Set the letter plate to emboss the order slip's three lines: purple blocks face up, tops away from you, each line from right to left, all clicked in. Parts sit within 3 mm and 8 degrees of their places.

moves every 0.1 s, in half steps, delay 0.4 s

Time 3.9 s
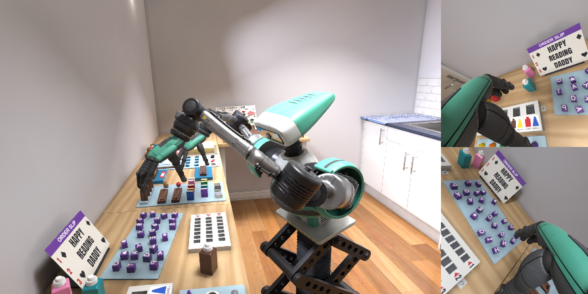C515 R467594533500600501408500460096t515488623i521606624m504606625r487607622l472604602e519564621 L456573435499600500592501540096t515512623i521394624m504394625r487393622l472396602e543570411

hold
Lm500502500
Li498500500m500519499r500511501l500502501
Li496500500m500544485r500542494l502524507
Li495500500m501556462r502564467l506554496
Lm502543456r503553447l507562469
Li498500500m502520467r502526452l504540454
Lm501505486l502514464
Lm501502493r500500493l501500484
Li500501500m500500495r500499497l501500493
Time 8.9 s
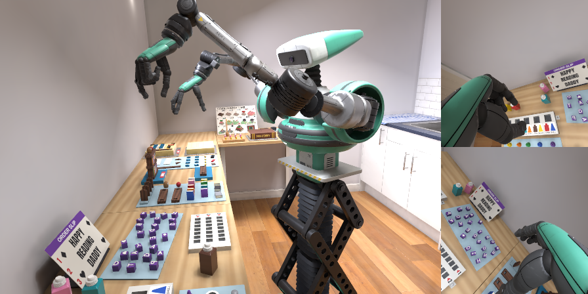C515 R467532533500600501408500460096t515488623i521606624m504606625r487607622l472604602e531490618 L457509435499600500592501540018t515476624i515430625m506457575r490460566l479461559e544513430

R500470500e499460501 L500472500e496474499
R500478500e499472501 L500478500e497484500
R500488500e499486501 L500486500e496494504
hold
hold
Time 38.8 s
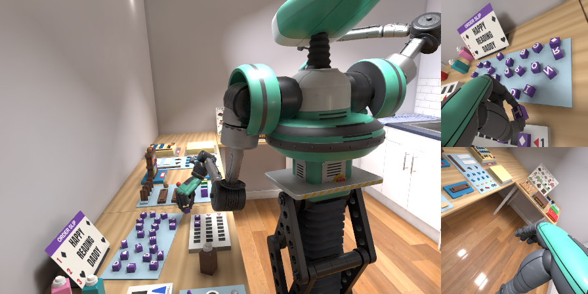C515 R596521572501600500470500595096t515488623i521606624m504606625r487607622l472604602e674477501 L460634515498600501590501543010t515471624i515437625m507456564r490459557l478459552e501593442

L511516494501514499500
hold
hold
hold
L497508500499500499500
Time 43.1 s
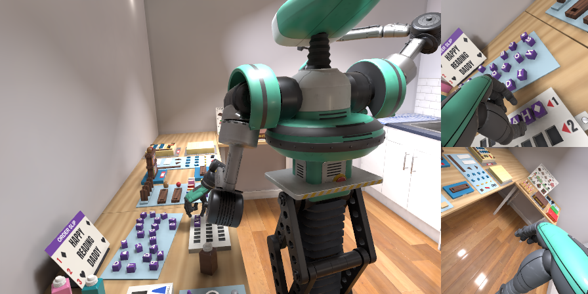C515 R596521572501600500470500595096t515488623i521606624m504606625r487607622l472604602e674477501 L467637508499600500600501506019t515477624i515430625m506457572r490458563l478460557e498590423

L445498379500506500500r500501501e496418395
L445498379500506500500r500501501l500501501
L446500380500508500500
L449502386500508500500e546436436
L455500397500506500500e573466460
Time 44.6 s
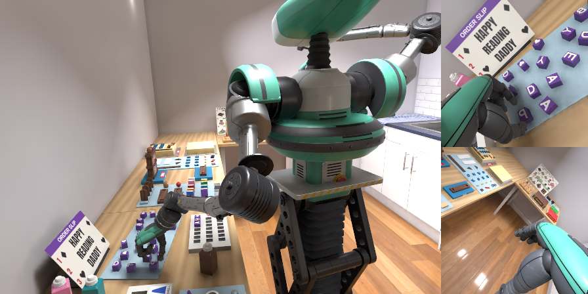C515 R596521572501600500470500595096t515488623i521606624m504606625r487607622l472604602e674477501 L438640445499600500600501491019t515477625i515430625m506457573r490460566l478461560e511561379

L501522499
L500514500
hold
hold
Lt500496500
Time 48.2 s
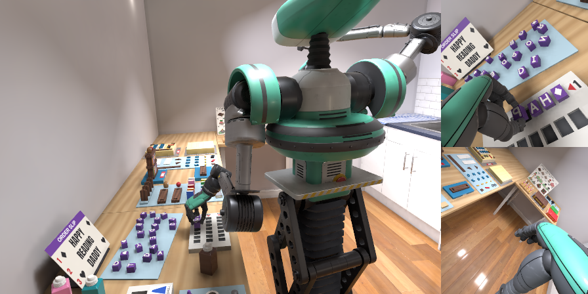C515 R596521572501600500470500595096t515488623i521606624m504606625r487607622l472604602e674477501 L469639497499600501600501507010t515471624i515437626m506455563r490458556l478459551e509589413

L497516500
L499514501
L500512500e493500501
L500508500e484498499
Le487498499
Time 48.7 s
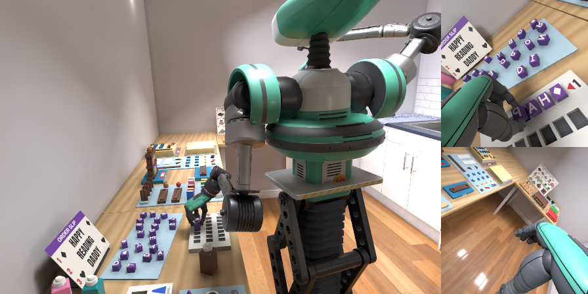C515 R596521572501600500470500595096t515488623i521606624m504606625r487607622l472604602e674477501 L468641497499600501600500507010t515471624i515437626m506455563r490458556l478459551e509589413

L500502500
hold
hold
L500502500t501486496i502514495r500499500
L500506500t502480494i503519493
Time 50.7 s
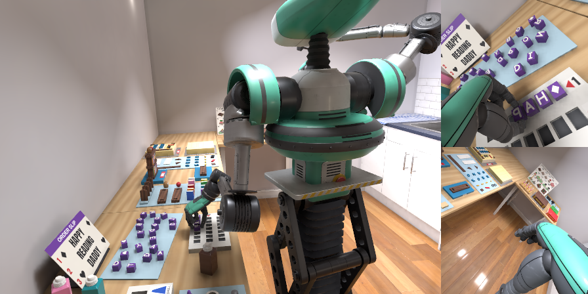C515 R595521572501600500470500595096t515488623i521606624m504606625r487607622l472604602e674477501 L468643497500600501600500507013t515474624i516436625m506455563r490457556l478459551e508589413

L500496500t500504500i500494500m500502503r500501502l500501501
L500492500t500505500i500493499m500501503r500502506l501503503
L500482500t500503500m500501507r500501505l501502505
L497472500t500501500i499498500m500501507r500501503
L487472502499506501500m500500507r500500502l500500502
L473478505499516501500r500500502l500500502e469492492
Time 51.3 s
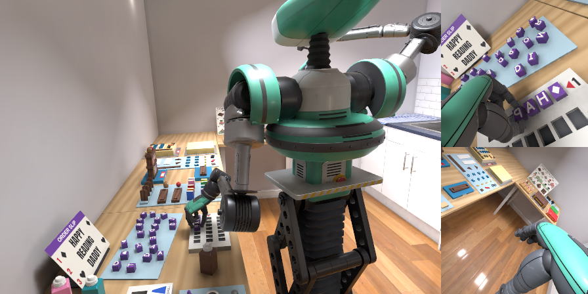C515 R596521572501600500470500595096t515488623i521606624m504606625r487607622l472604602e674477501 L468643497499600501600500507014t515474624i516435626m506455563r490457556l478459551e508589413

L449488509500528500500m500500502r500500502e450484485
L429496512501536499500m500500502r500500502e439478482
L414500516500544500500r500500502l501500502e428472482
L404502518500552500500
L400500519500554500500r500500502
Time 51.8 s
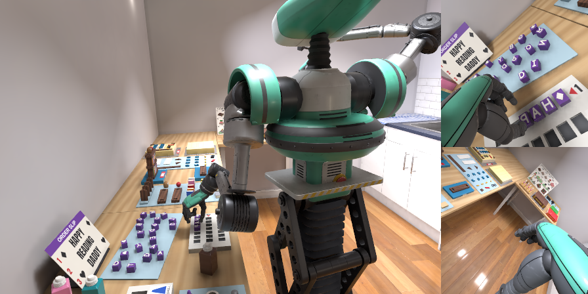C515 R596521572501600500470500595096t515488623i521606624m504606625r487607622l472604602e674477501 L465637498499600500600501499020t515477624i515429625m506456573r490459563l478461557e502587412

L401500518500552500500r500501501l500500501
L410498518503548500500r500501501
L421500515503542500500
L441510509501532501500
L462520505500520500500e465476510
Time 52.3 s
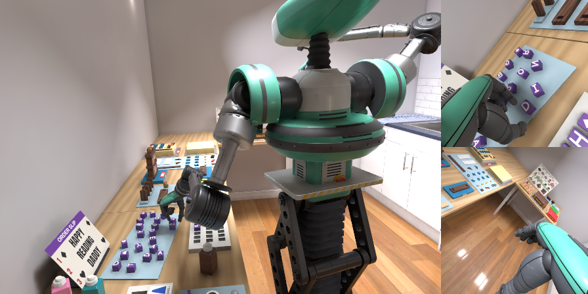C515 R596521572501600500470500595096t515488623i521606624m504606625r487607622l472604602e674477501 L444637502499600500592500462019t515477624i515429625m506457574r490459565l479461559e486580409

L483516503500510500500
hold
hold
hold
hold
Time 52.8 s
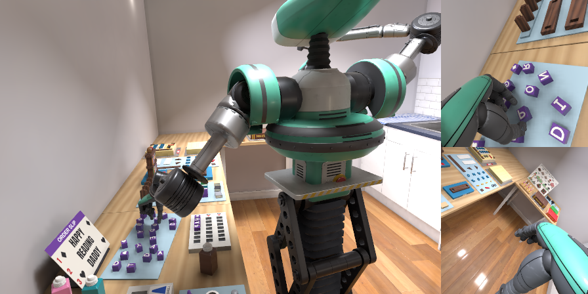C515 R595521572501600500470500595096t515488623i521606624m504606625r487607622l472604602e674477500 L426639506500600500575500434019t515477624i515429625m506457574r490460566l479461560e471570410

L499510499
L499522499
L500526500
L500522500t500497500i500503500
L500512500t500492500i500509500
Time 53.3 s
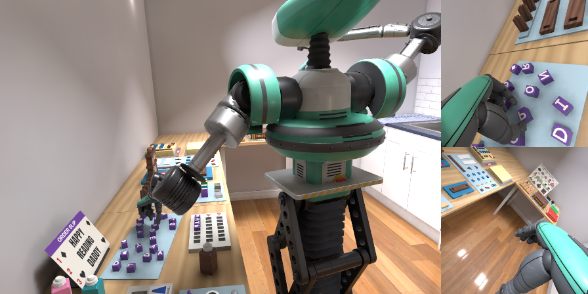C515 R596521572501600500470500595096t515488623i521606624m504606625r487607622l472604602e674477501 L425639506499600500574501433019t515477624i515429625m506457574r490460566l479461560e470570411

Lt500498500i500503500
L500500500t501493499i501507499m500500498r500500498l500500499
Lt500500499i500502500m499500500r500500499l501500500
Lt501495499i501507499m500500499l500500499
Lt500492498i501510497m500500497r500499498l500499498
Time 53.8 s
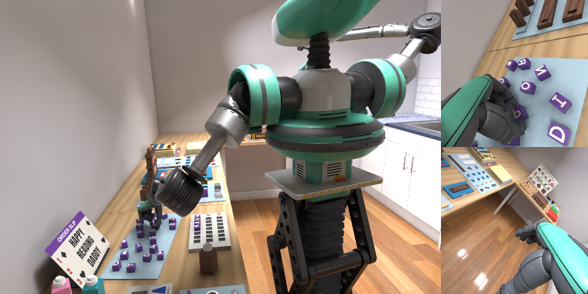C515 R596521572501600500470500595096t515488623i521606624m504606625r487607622l472604602e674477501 L425645506499600500574501433015t515475624i515432626m506457574r490460566l479461560e471572412

Lt501489497i502512496r500500497l501500497
L500496500m500500497l501499497
L500480500t501488497m500500497r500500497
L501462499501502499500i501510497m500500497r500500497l500500498
L507456496501512499500m500500497l500500498
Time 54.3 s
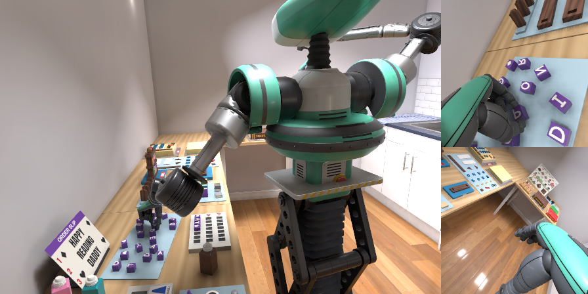C515 R596521572501600500470500595096t515488623i521606624m504606625r487607622l472604602e674477501 L425645506499600500574501433010t515472624i515437625m506457573r490460565l479461559e471572412

L515460493500524500500m500500497r500500497l500500498
L530470490501544501500
L539482485500562500500m500500497r500499497l500499498
L546492481500576500500e431382491
L549496478500580500500
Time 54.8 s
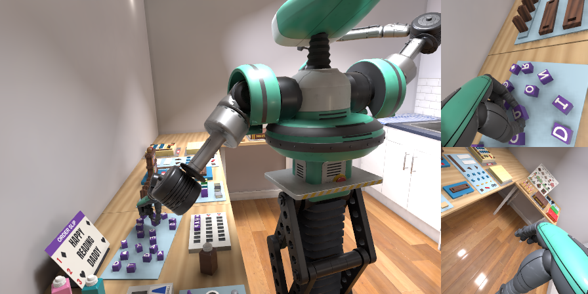C515 R596521572501600500470500595096t515488623i521606624m504606625r487607622l472604602e674477501 L426638505500600501570501429010t515471624i515437625m507456568r490460560l479460554e468566408

L545498483501570499500m500499498r500499499l500499499
L538500490500556497500e454416542
L531502491500548500500e486476517
L531500488500550500500r499499499e514526483
L544498484500564500500e531560471
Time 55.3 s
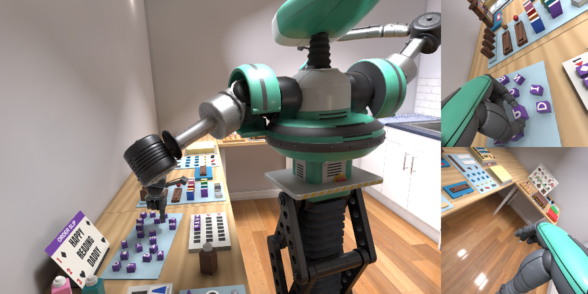C515 R596521572501600500470500595096t515488623i521606624m504606625r487607622l472604602e674477501 L437634501499600501517501402010t515471624i515437625m507456564r490459557l478459552e452537408

L558498484501582499500e527562484
L562498482501590499500e509538508
L561498481500592500500e490514527
L561500481499592501500
L558500481497590500500
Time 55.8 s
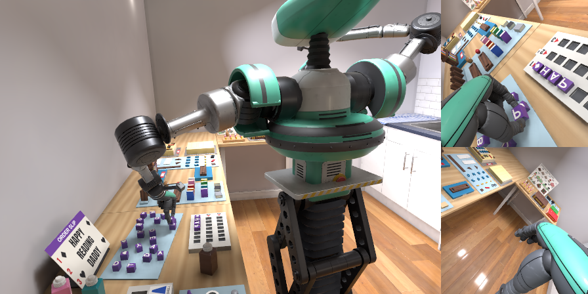C515 R596521572501600500470500595096t515488623i521606624m504606625r487607622l472604602e674477501 L446635498499600500474500404010t515471624i515437625m507455563r490458556l478458551e453540407

L552506481497582500500
L545514483499572499500
L534522485500552500500
L523524491500534500500
L511518494499518501500
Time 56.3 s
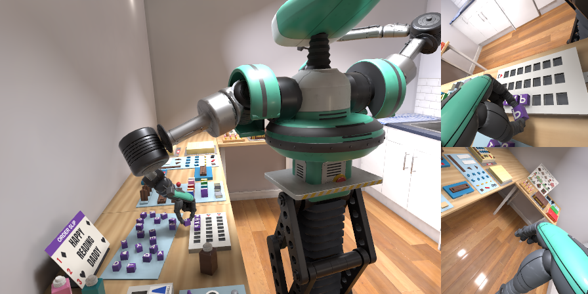C515 R596521572501600500470500595096t515488623i521606624m504606625r487607622l472604602e674477500 L462634493499600501412500453010t515471624i515437625m507455563r490458556l478458551e452545413

hold
hold
hold
L501506501499500499500
L501512501
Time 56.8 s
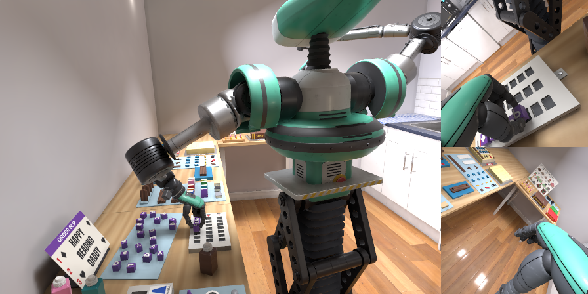C515 R596521572501600500470500595096t515488623i521606624m504606625r487607622l472604602e674477500 L469639490499600501400499494010t515471624i515437625m507455563r490458556l478458551e453553419

L501514501
L500512500
L500512500
L500508500
L500506500
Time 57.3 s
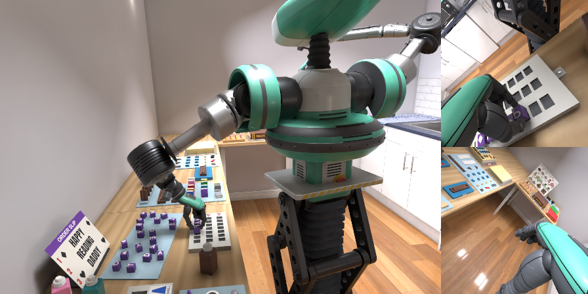C515 R596521572501600500470500595096t515488623i521606624m504606625r487607622l472604602e674477500 L469641490500600500400500494010t515471624i515437625m507455563r490458556l478458551e454554420

hold
L500500500
hold
Lt502486496i502513496
L500500500t503477492i504522491m500500501r500500501
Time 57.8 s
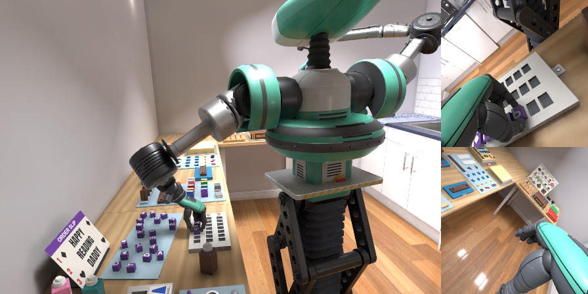C515 R596521572501600500470500595096t515488623i521606624m504606625r487607622l472604602e674477500 L470643490500600500400499494010t515471624i515437625m507455563r490458556l478458551e455556420

L500504500t503471489i505528488
L500510500t503471489r500499500
L501516499
L500518497i504528487m500500499
L500520497500502500500i504528488
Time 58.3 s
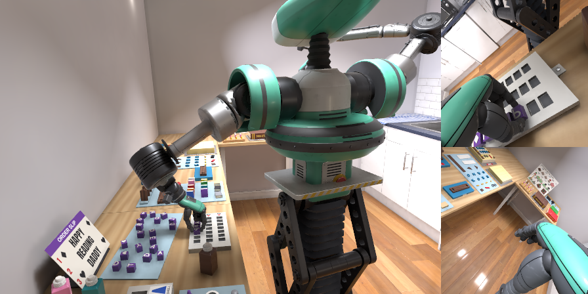C515 R596521572501600500470500595096t515488623i521606624m504606625r487607622l472604602e674477500 L470644490499600500400499494009t515471624i515438625m507455563r490458556l478458551e455556420

L500520497
L500518497t502479493i503521492
L500508497t501493498i502507498
L500498497t501500500i501500500
L500492497t500499500
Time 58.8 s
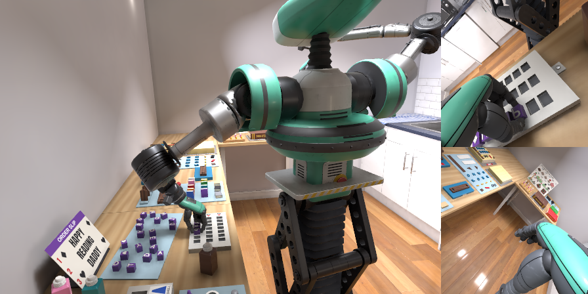C515 R596521572501600500470500595096t515488623i521606624m504606625r487607622l472604602e674477501 L470645490499600500400499495009t515470623i515438625m507455563r490457556l478458551e455558421

L500488497
L501488499
L500492500t501497500i500502500m500501511r500503509l501502508
Lt501493499i500506499m500501508r500502507l501502506
Lm500500504r500501503l501501502
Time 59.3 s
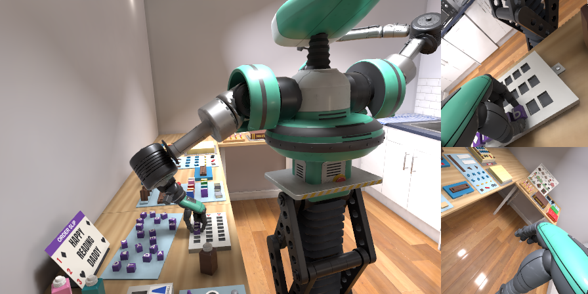C515 R595521572501600500470500595096t515488623i521606624m504606625r487607622l472604602e674477501 L469644490500600500400500495012t515472624i516436625m507455563r490457556l478458551e455556420

Lt501495499i500504499m500500498l500500498
L500498500t500499500i500501500l500500498
L500492500t500502500i501499500
L500480500t500503500i501498500
L499472501500498500500t500501500i500499500l500500501
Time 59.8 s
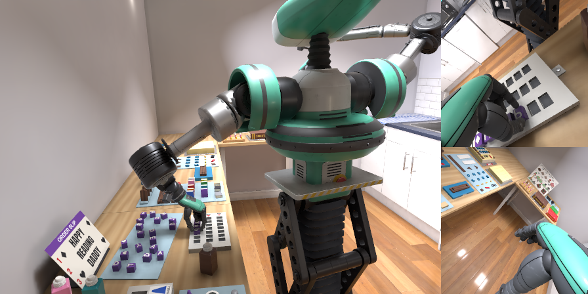C515 R596521572501600500470500595096t515488623i521606624m504606625r487607622l472604602e674477500 L470643490500600500400500495009t515470624i516437625m507456569r490459561l479460555e454556420

L492474506500488500500t500502500i499496500m500500503r500500502l500500502
L480480512500474500500m500500505r500501503
L468490519500456500500t500502500i499497500m500500502
L454498527500440500500m499500502r500501503l501500502
L441500535500426500500m499500502r500500502e500488486
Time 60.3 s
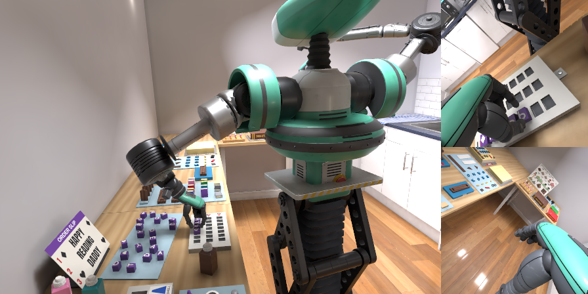C515 R596521572501600500470500595096t515488623i521606624m504606625r487607622l472604602e674477500 L469638490499600500400499493011t515472624i516436625m507457568r490459561l478460555e453553420

L437500539500416500500r500500502e500486486
L433500540500412500500l500500501
L434500542501412501500m500499501
L434502542500412503500
L434500542500414503500
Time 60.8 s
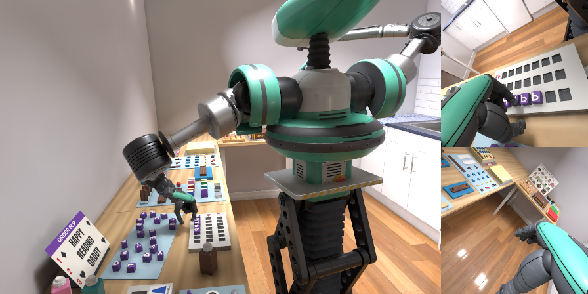C515 R596521572501600500470500595096t515488623i521606624m504606625r487607622l472604602e674477501 L458636497500600500416500446015t515474624i515432625m506457573r490460565l479461558e453550416

L438500537500420503500
L445500536501426501500e494498511
L447500537501428501500e514538503
L442500539501422501500e535580501
L437498542500416503500
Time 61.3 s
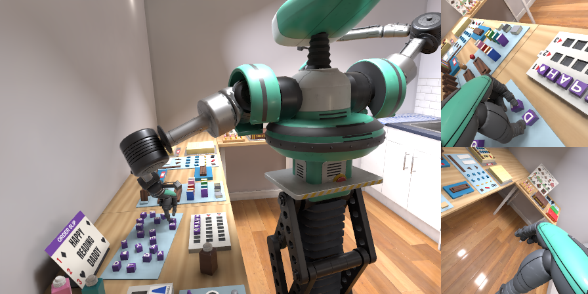C515 R596521572501600500470500595096t515488623i521606624m504606625r487607622l472604602e674477501 L441637508500600499479499402015t515474624i515432625m506456574r490460566l478461559e452546415

L434500542500412503500
L433500543500412503500
L434500545499412504500
L437500545499416504500
L444498540500424503500
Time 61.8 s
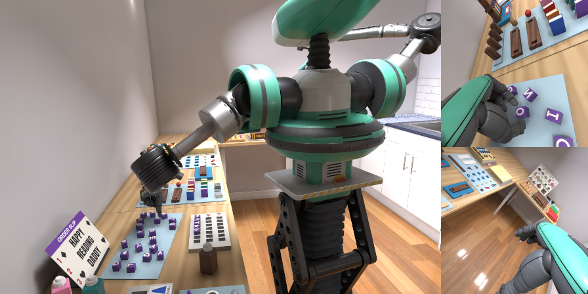C515 R596521572501600500470500595096t515488623i521606624m504606625r487607622l472604602e674477501 L426636518501600500547500412015t515474624i515432625m506456574r490460566l478461559e456558418

L455504532499436501500
L469512523497454503500
L483516514497474503500
L493510507500488503500
hold
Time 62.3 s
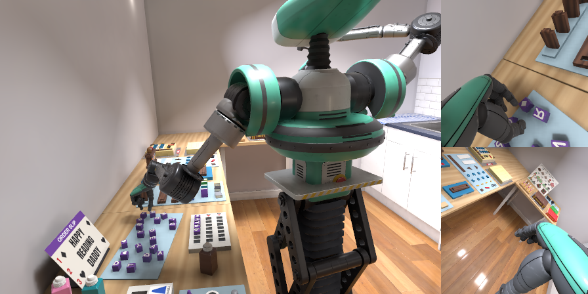C515 R596521572501600500470500595096t515488623i521606624m504606625r487607622l472604602e674477500 L409637528500600501594500466015t515474624i515432625m506456574r490460566l478461559e467576439

hold
hold
hold
L500510500499502499500
L499520501499504499500
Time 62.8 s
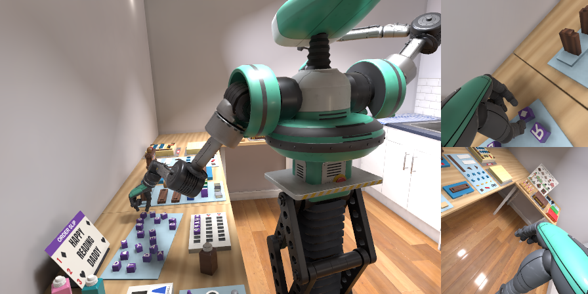C515 R596521572501600500470500595096t515488623i521606624m504606625r487607622l472604602e674477500 L406639530499600501599501483015t515474624i515432625m506456574r490460566l478461559e470578450

L500524503
L501522501t501498500i500503500
L500514500t501496500i500505500
Lt500496500i500505500
Lt500496500i500505500
Lt500497500i500504500
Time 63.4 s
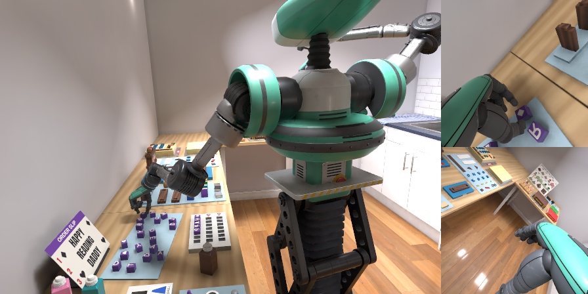C515 R596521572501600500470500595096t515488623i521606624m504606625r487607622l472604602e674477500 L406643531500600500598500481015t515474624i515432625m506456574r490460566l478461559e471578452

Lt500497500
Lt500498499i500504498
Lt500493498i501508497m500500498r500500498l501500498
L500496500t501490497i502512496m500500497r500500497
L500480500t501489497i502510497l501500497
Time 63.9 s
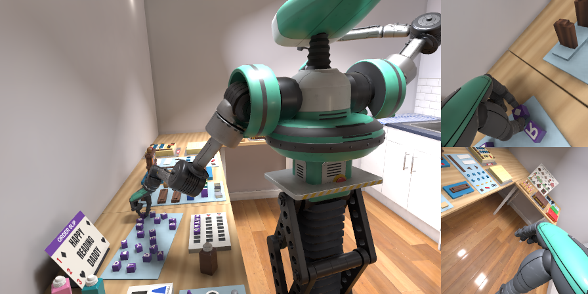C515 R596521572501600500470500595096t515488623i521606624m504606625r487607622l472604602e674477500 L406644531500600500598500481008t515470624i515437626m506456574r490460566l478461559e471578452

L500462497500502500500t501489497m500500497r500500497
L511456489500508494500m500500497r500500497l501500498
L525460477498516487500m500500497l500500498
L546472458494530480500m500500497r500500497l500500498e482486429
L566484444491540477500e481482414
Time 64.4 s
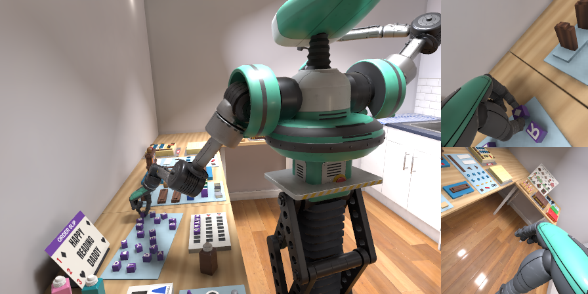C515 R596521572501600500470500595096t515488623i521606624m504606625r487607622l472604602e674477500 L406642531500600500598500481007t515470624i516440625m506456572r490460563l479460557e471578452

L583492430490550476500m500500497r500499497l500499498e486478403
L594500421488556477500
L598498417490560485500m500500497r500499498l500499498
L601500417493560490500
L604500417499560496500m500499497r500499499l500499499
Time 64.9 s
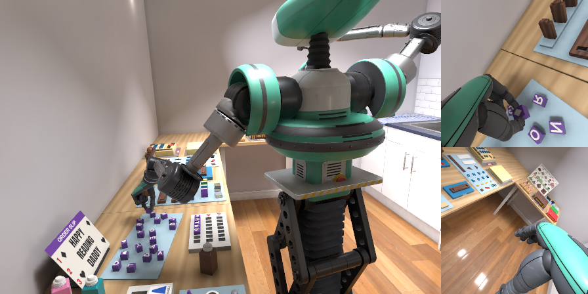C515 R596521572501600500470500595096t515488623i521606624m504606625r487607622l472604602e674477501 L420634519514599492588484455007t515470624i516439625m506456567r490460559l479460554e466575432

L604500417504560501500
L604500414511560506500
L601500414517558505500t502489497r499499499
L592506420523552505500e578456403
L580514430524546504500e590472420
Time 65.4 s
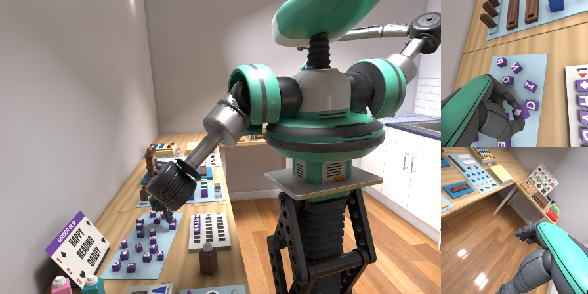C515 R596521572501600500470500595096t515488623i521606624m504606625r487607622l472604602e674477501 L443634499513597481556477420007t515470624i516439625m506455563r490459557l478459552e467566410

L557522447521534504500e572480447
L536524466516522501500e539484471
L518518484508510500500
L506508494
hold
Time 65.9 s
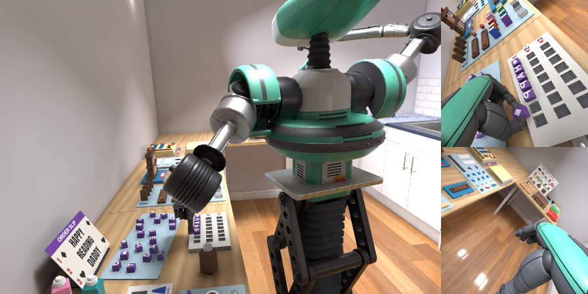C515 R596521572501600500470500595096t515488623i521606624m504606625r487607622l472604602e674477501 L466636480500600495513495401008t516469624i516439625m506455563r490458556l478458551e483555384

hold
L500508500
L501514501500498500500
L500516503
L499514501500498500500
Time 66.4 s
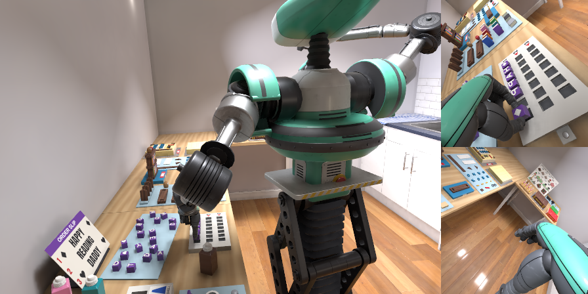C515 R595521572501600500470500595096t515488623i521606624m504606625r487607622l472604602e674477501 L470639477500600500507500400008t516469624i516439625m506455563r490458556l478458551e489552380

L499512499
L500508500
L500504500
hold
hold
